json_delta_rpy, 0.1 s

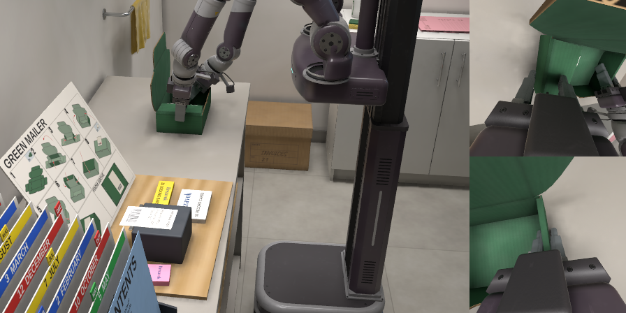R 491 -107 22, 62 -5 -78, -2 -100 5, 15. L 476 113 76, 12 -33 -94, -1 -94 33, 48. Base. Camera 205 1858 881, 5 -88 -48, -100 -7 2

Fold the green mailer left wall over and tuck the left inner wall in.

{"right": {"grip": 0.12}, "left": {"position": {"x": -0.4, "y": -2.6, "z": 0.4}}}
